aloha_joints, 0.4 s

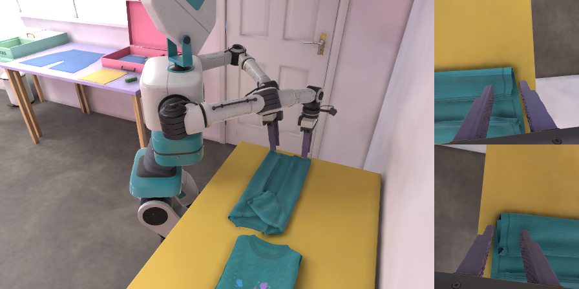R joints 95 -12 -123 35 -63 81 73, 579 -14 51, -2 -12 -99, -51 -85 11, 43. L joints 93 30 -103 104 -95 65 -135, 460 54 50, 12 -19 -97, 51 85 -10, 42. Torso joints 311. Base. Camera 106 -1090 811, 7 84 -54, 100 -9 -1
[1.623, 0.528, -1.804, 1.823, -1.652, 1.138, -2.359, 0.33, 1.660, -0.203, -2.147, 0.607, -1.099, 1.412, 1.271, 0.33, 0.311, 0.000, 0.000, 0.000]

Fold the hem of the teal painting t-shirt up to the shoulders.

[1.594, 0.521, -1.820, 1.810, -1.684, 1.113, -2.356, 0.33, 1.606, -0.206, -2.104, 0.586, -1.174, 1.398, 1.279, 0.33, 0.311, 0.000, 0.000, 0.000]
